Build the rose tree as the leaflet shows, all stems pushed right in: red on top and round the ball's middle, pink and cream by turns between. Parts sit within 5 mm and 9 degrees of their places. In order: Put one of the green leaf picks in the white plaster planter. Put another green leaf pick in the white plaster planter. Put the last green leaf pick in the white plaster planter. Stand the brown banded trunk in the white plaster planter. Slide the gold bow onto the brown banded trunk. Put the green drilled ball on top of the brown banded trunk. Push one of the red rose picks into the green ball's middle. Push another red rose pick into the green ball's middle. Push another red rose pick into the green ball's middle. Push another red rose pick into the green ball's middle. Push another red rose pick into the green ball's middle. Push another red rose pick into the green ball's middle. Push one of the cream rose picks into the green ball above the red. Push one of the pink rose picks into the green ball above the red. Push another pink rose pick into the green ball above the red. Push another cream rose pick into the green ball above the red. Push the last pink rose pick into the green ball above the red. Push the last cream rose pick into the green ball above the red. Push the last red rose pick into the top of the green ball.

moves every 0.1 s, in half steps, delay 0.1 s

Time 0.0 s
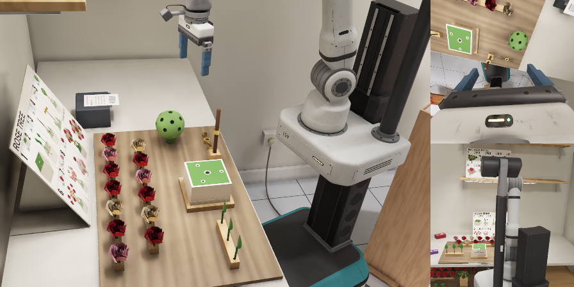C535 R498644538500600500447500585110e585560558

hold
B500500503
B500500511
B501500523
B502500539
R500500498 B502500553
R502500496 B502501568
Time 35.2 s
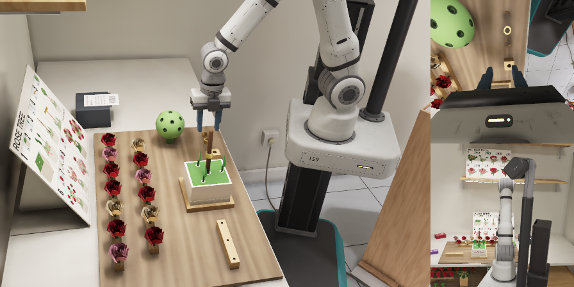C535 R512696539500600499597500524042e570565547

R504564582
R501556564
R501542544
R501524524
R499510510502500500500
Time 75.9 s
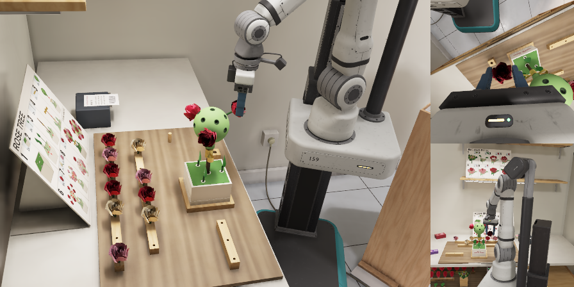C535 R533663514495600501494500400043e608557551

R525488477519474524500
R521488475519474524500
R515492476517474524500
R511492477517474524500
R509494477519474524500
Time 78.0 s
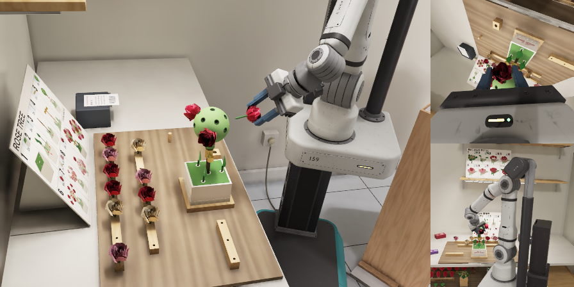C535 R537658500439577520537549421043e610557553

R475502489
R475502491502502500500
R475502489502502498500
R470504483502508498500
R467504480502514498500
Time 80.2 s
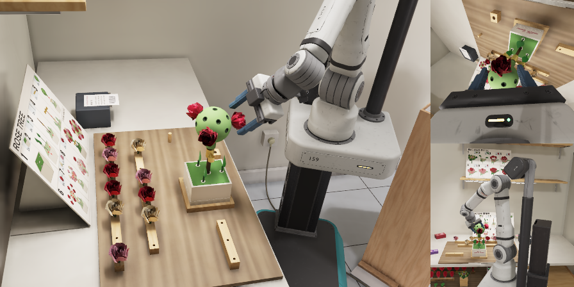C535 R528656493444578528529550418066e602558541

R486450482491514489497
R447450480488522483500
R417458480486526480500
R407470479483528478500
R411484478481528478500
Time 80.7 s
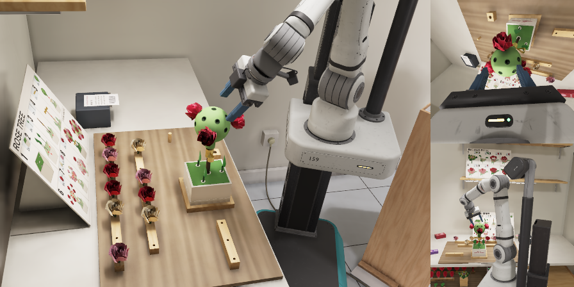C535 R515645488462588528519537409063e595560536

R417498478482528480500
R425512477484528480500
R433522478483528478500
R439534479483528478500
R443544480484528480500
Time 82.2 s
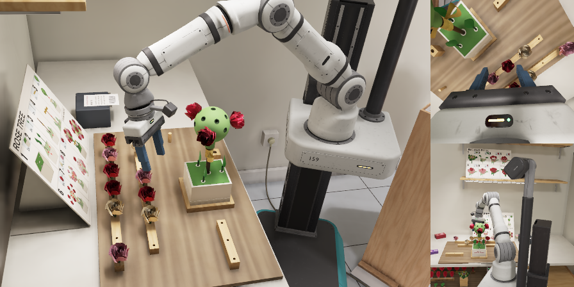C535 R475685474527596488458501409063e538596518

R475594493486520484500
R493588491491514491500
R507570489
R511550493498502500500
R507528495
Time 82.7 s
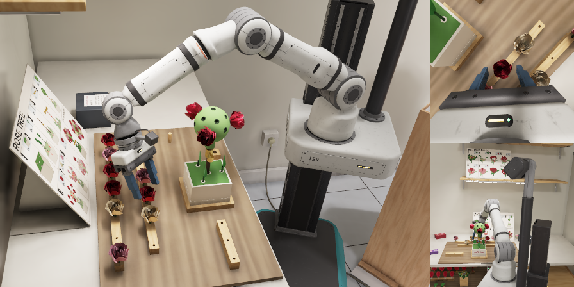C535 R473704471533592479448499415063e530607517

R504514500
R502502500500500500500
hold
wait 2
R500500500500500500460
R500500500500500500460
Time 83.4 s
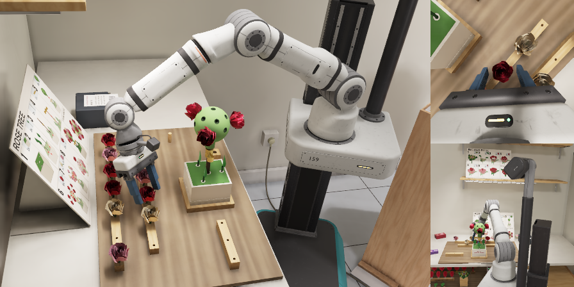C535 R474707471533592478448498415063e529609517

R500500500500500500460
R500498500500500500460
R500498500500500500460
R500500500500500500490
R500494502500500500490
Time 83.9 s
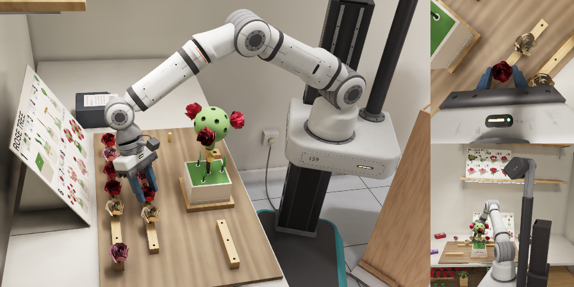C535 R474707471533592478448498415043e529609517

R500484502500500500490
R500468500
R500456500
R500456498504500504500
R502470498514500513500
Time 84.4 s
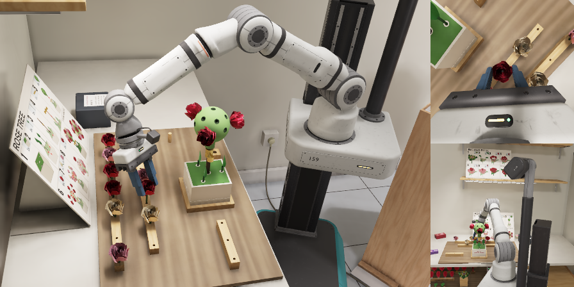C535 R474700471532592478448498415043e531606517

R509482491522500520500
R516478484529500525500
R523470477531500527500
R533462470532498529500
R544456465530498529500
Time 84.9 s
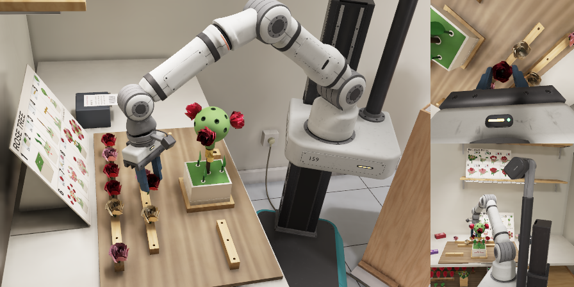C535 R478693467512599502448508415043e543595511

R554450463529498527500
R562446465529500527500
R566446466531500527500
R575444469531500527500
R580444477529500527500
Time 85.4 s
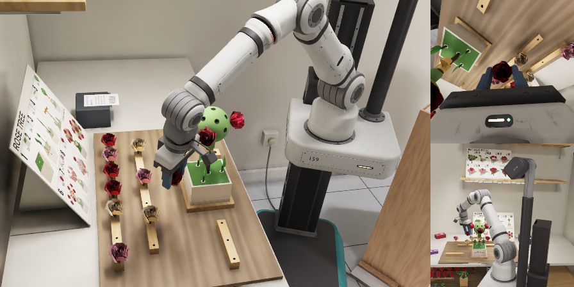C535 R494680458488596527445516418043e560585503

R585444486529498527500
R588444494529498527500
R589448502529500527500
R586452512529500527500
R582456527529500527500
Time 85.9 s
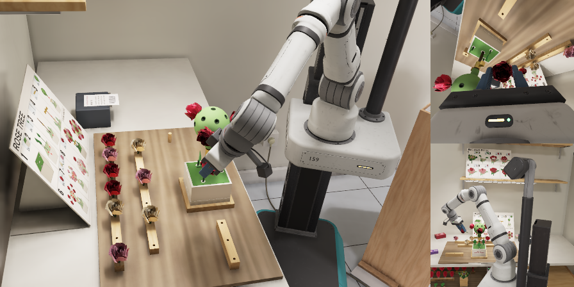C535 R516666457466580549441522422043e578578500

R577458535530500529500
R568464544529500527500
R552472548529500525500
R533478544522500520500
R520486534516500514500
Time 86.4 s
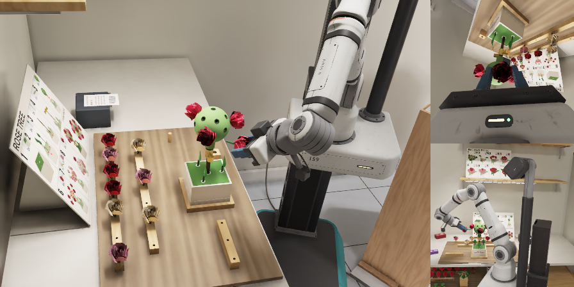C535 R530658467450559564437526427043e588574501

R510492519509500509500
hold
R500500502
hold
hold
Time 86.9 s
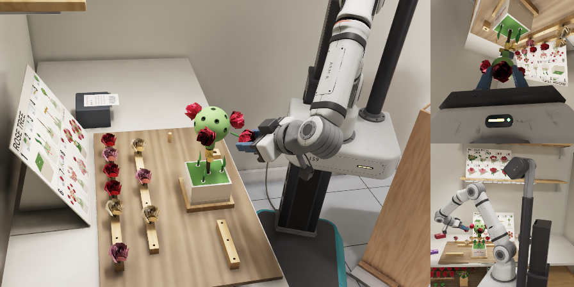C535 R532657470447552567435526428043e590573502

hold
R495502509500498500509
R488502518500496500500
R484502522500496500500
R484502520
R484502516498498500500
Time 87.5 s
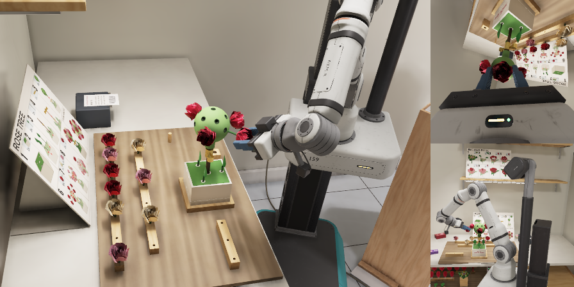C535 R530657473446553566437526427044e590572504

R482500516498500498500
R475498523495504495500
R467500526495506493500
R468502522495508495500
R478502517500506498500
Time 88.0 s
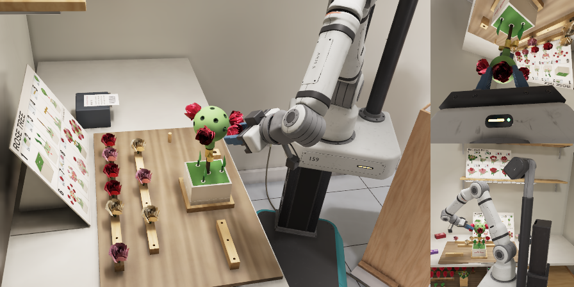C535 R524657478449556565436526427044e587570507

R489502507500504500500
hold
hold
hold
hold
R498500502500500500518
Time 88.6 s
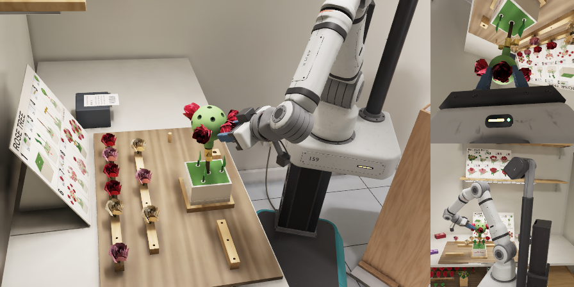C535 R521658480451557566434526429044e585571508

hold
hold
hold
hold
hold
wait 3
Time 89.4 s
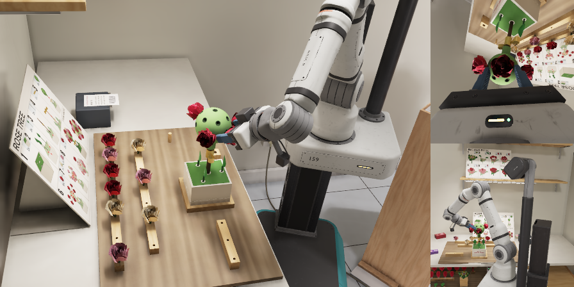C535 R521658480451557566434526429059e585571508

hold
R504496496
R511488487
R518478478496502498500
R519468470490506497500
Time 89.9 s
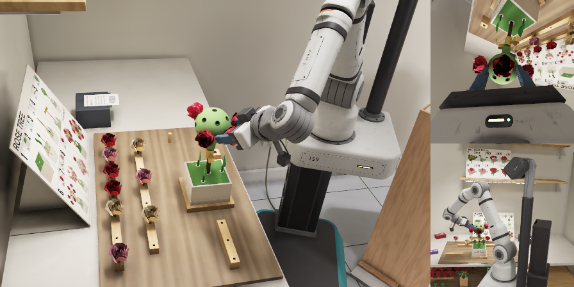C535 R522656479451557566434526429062e586571508

R509460475481510494500
R490456487473514491500
R472456499469516490500
R461460507465516490500
R453468508465516490500
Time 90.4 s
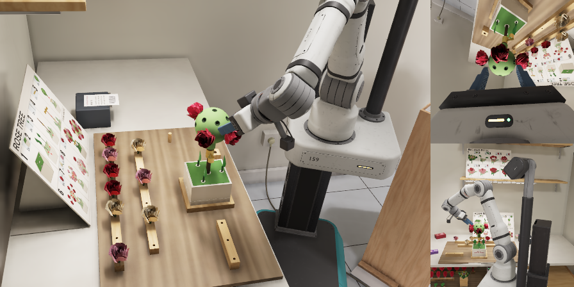C535 R521647475462572558428517432062e586567515

R447476510465516490500
R441484511465516490500
R439494511463516490500
R439502513463516492500
R437510515465516492500
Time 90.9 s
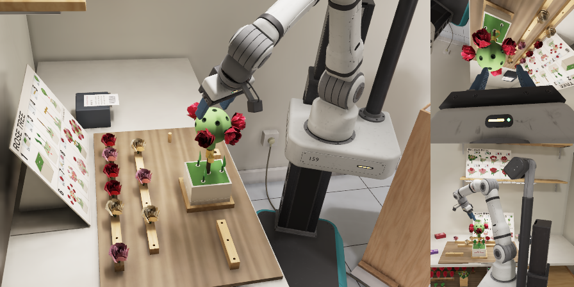C535 R508642477475589539421504439062e582566521

R435516516465516492500
R433524514465516490500
R433530516463516490500
R434534518463514492500
R434540518463514492500
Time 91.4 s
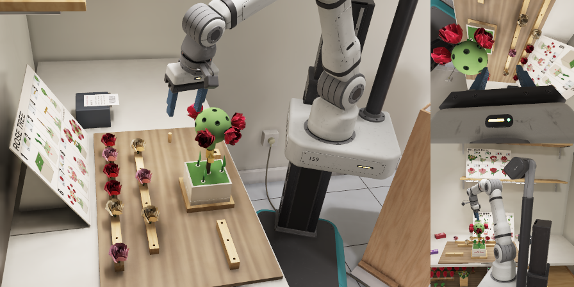C535 R492647480487598512413494451062e573568526

R436542518465514492500
R436548518465516490500
R438552517463516490500
R438556519463516492500
R440558519463514492500
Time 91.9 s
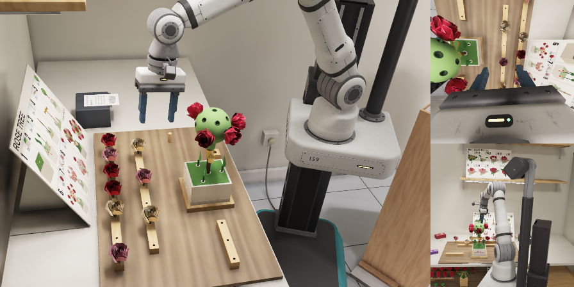C535 R476658485495598482407489466062e560573531

R442560519463514492500
R444562519463514490500
R444562521465516490500
R446564520465516490500
R450566520463516492500
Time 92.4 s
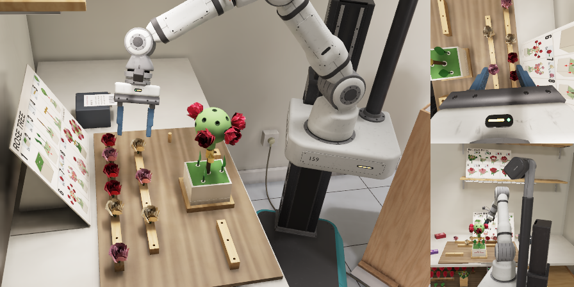C535 R461674489498588452402489483062e544583537

R452568520463514492500
R454570519465514490500
R456572517465514490500
R465574510469512494500
R478576499479508496500
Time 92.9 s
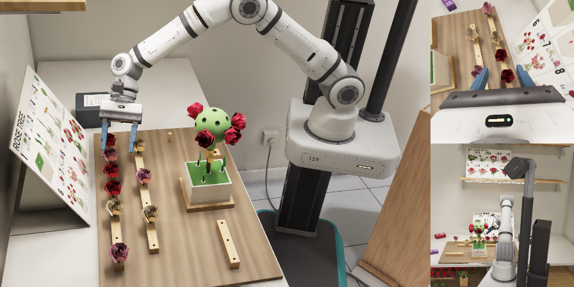C535 R448693494497567426400495499062e525603545

R489570489490506497500
R494554487
R499532490
hold
hold
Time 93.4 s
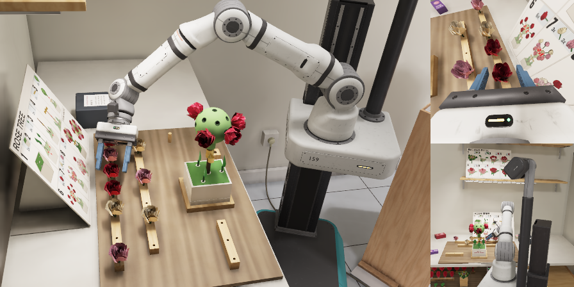C535 R446706492496562422400497503062e520612545

hold
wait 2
R500500500498500500460
R500500500498500500460
R500500500500500500460
R500500500500500500460
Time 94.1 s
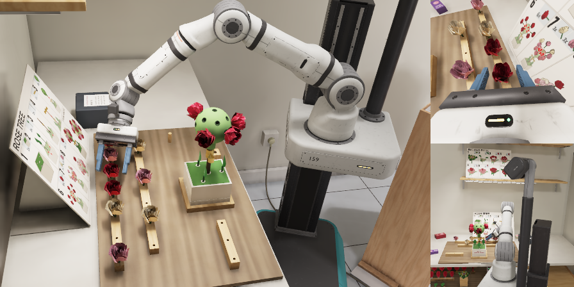C535 R446706492495561421400497503053e520612545

R500498500500500500460
R500500500500500500490
R500494500500500500490
R502484500500500500490
R500468500
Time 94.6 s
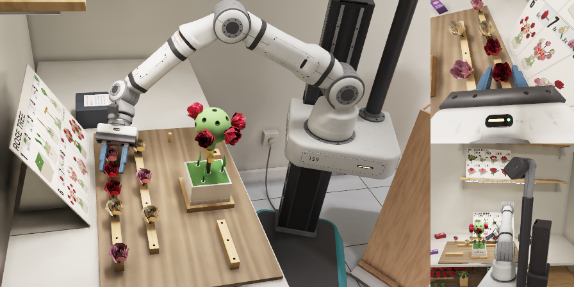C535 R446706492495561421400497503044e520612545

R500456500
R502458500504502496500
R504472500511506487500
R508482499516512478500
R510482497519514472500
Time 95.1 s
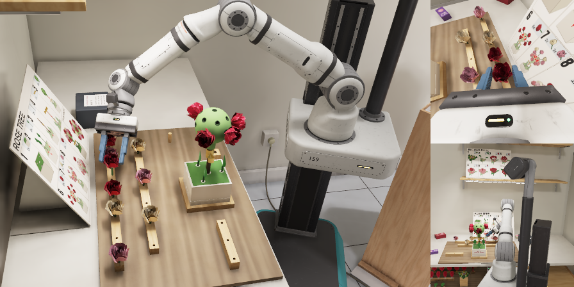C535 R446697492496564423400500505043e523606544

R515474494521516471500
R521468491521514471500
R525462489521516471500
R529458489521516469500
R533454486521514469500
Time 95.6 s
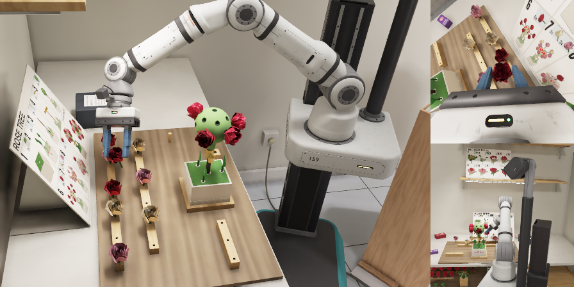C535 R451690490505577437405524522043e529599539

R535452486521514469500
R537452486521514471500
R538452483521516471500
R540450483519516472500
R541450485519516470500
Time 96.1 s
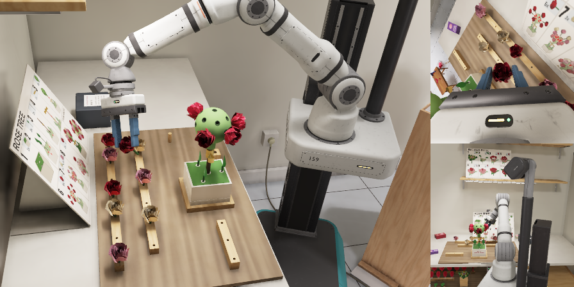C535 R459679487517584449416540538043e533594536

R541452487521516469500
R541456487521514469500
R541460487521514471500
R541462491519514472500
R539464491519516470500
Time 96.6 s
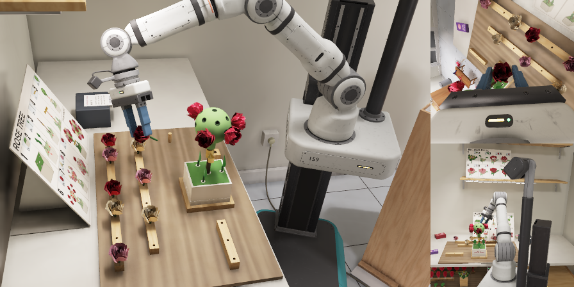C535 R469667484532586461434550556043e536592531

R539468493521516469500
R536474494521516469500
R538478496521516471500
R534482498519514472500
R530486498517514474500
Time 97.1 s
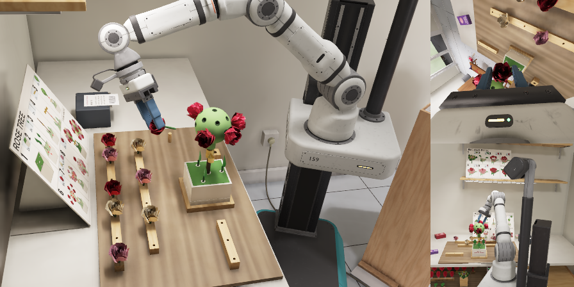C535 R480659482550582471459552575043e537593528

R522490499514512478500
R514494500510508485500
R508496499505504491500
hold
R502500500500500498500
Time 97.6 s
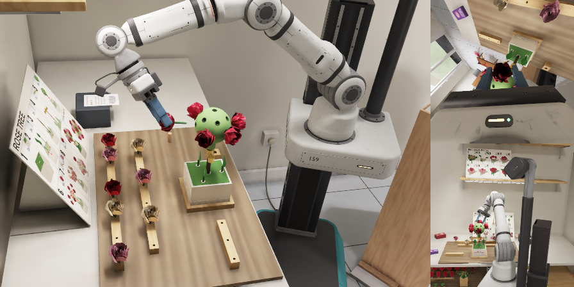C535 R484657482559577474472549582043e535595527

hold
hold
hold
R512498497500500500509
R522498495
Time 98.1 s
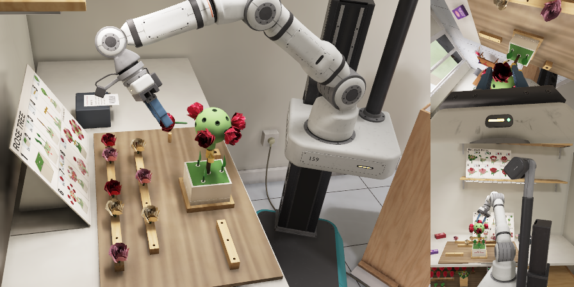C535 R485658482560576474473550582043e536594527

R528498497500498500500
R527500503
R525502505
R525500507500500502500
R531500508500500504500
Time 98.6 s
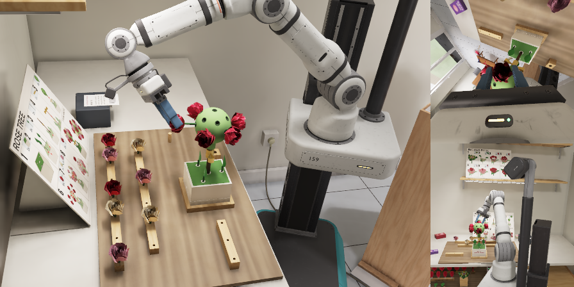C535 R491658482560576475472550582044e540590527

R535502510499500506500
R533502508
R527502507
R515500504
hold
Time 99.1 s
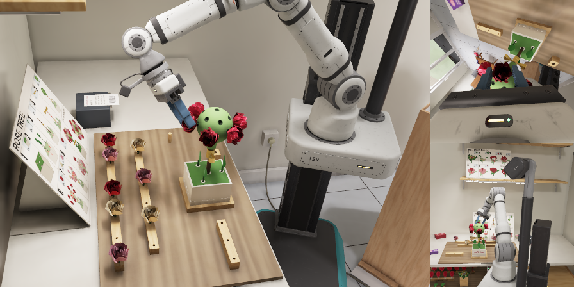C535 R498658484558578474470549582044e547583529

hold
hold
hold
R502500500500500500522
hold
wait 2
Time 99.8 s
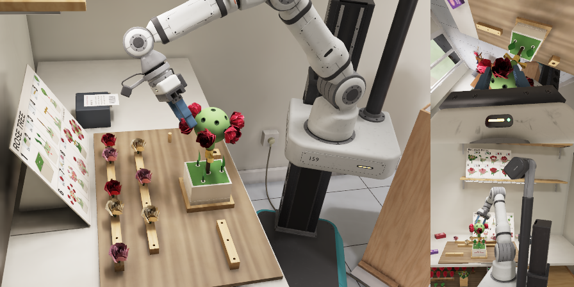C535 R499658484557578474470549582053e547582529

hold
hold
R494494503
R487484506
R477472511502504502500
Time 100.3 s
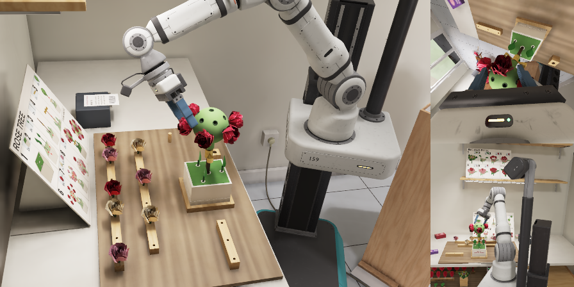C535 R498658484557578474470549582066e547582529

R470466516505510507500
R462472519510516513497
R458484521512522519500
R452498524514528520500
R449504528517530522500
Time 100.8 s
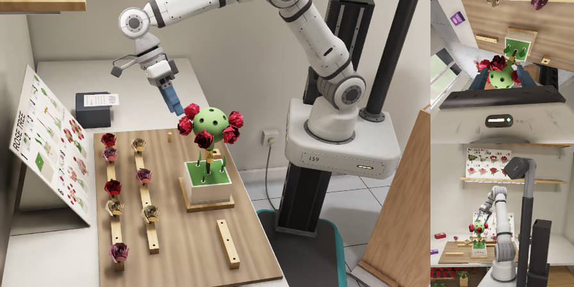C535 R488652489544586473478539589063e548580533

R445508533517530522500
R444512535517530524500
R446518537517530524500
R444520537517530524500
R446524537517528524500
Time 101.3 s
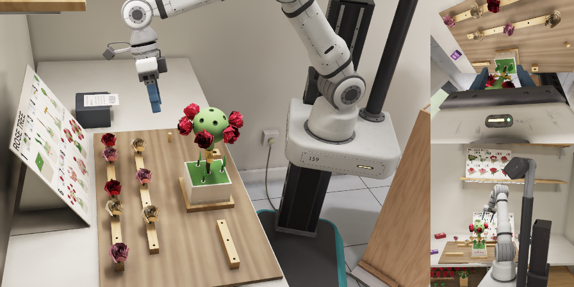C535 R476655497522595477495524597063e550579535

R446528539517528524500
R450530538517530524500
R452534538517530522500
R454536538517530522500
R454540538517528524500
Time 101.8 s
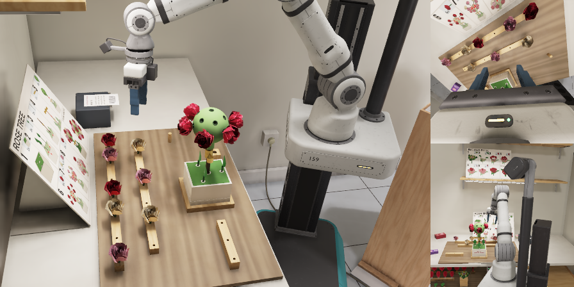C535 R461664507496599491519510598063e549579536

R458542537517528524500
R460544537517530524500
R462548535517530524500
R462550535517530524500
R464550534517528522500
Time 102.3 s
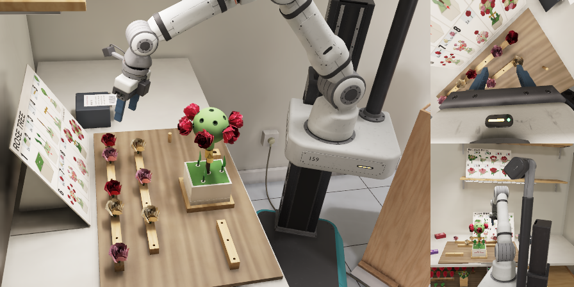C535 R451675516475597509542503591063e547581535

R466552534517530522500
R468554534517530524500
R468556534517530524500
R470558534517528524500
R470560534517528522500
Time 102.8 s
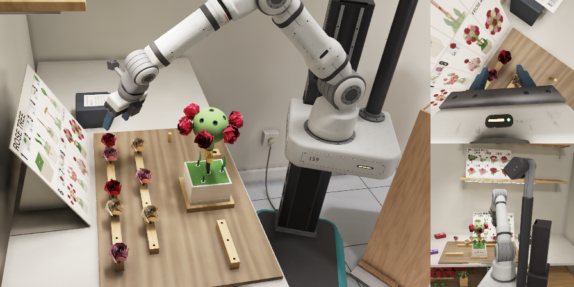C535 R442689525462587530563501578063e540588531

R471566532514524518500
R475572529510518513500
R481570524507510507500
R486552516
R493530507
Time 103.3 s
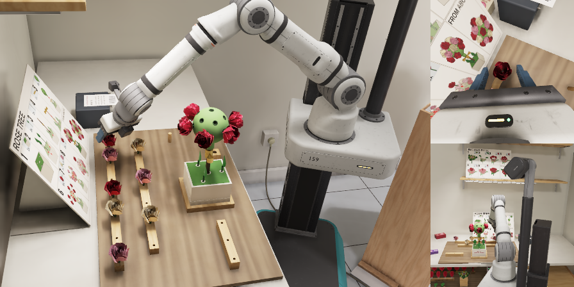C535 R437704531458581542573502569063e532598528

R498512504
R500502502
hold
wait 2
R500500500500500500460
R500500500500500500460
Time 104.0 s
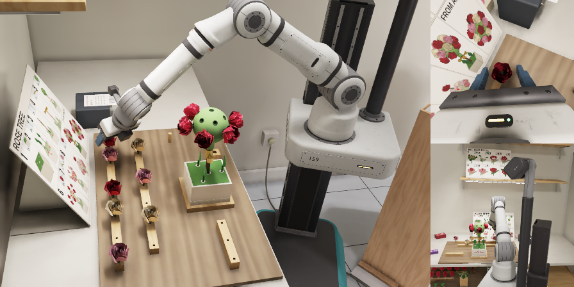C535 R436706532458581542573502569063e530601528

R500500500500500500460
R500500500500500500460
R500500500500500500460
R500500500500500500490
R500494500500500500490
R500484500500500500490
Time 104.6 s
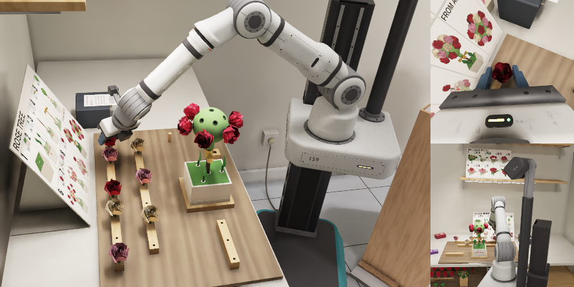C535 R436706532458580542573502569045e530601528

R500468500
R502456500
R506456501494504499500
R514466502485512494500
R529472505477518491500
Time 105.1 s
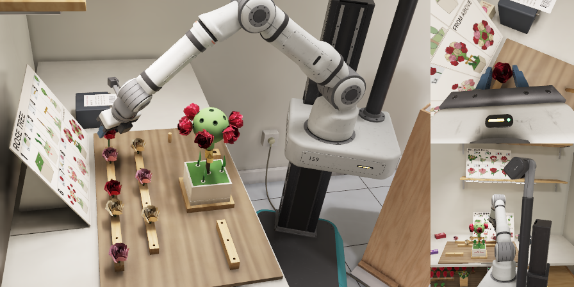C535 R437698532459582540574504567045e534595530

R547466507471520489500
R565454508468522488500
R578446509468522486500
R584446508468522486500
R591446507468522486500
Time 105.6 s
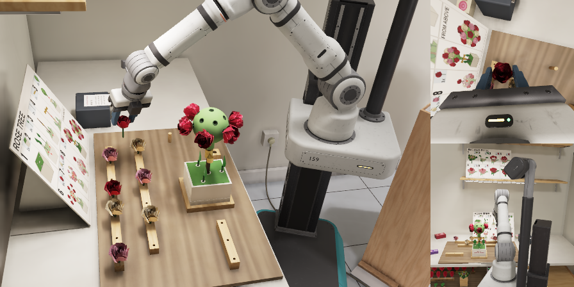C535 R451688534474593524585511551045e545582538

R595446507468522486500
R597446503468522486500
R595450499468522486500
R594452495468522486500
R592456491466522486500
